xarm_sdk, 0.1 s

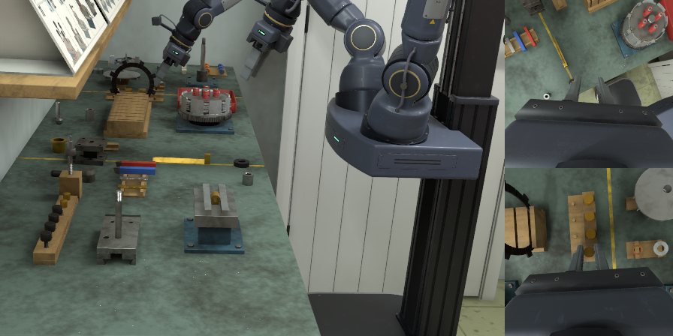R 636 -270 54, 50 0 -87, 0 -100 0, 20. L 428 237 194, 36 -22 -91, -51 -86 1, 30. Base. Camera 606 1759 507, -12 -94 -33, -99 11 7
right.set_servo_cartesian([636.2, -269.6, 53.5, 179.9, -30.0, -0.1])
right.set_gripper_position(151)
left.set_servo_cartesian([428.4, 236.9, 194.4, 179.6, -24.9, -30.5])
left.set_gripper_position(232)
base.move(0.0, 0.0, 0.0)

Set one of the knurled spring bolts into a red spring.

right.set_servo_cartesian([627.1, -245.0, 79.6, 180.0, -29.9, 4.9])
right.set_gripper_position(0)
left.set_servo_cartesian([428.2, 237.0, 194.5, 179.6, -24.9, -30.5])
base.move(0.0, 0.2, 0.0)
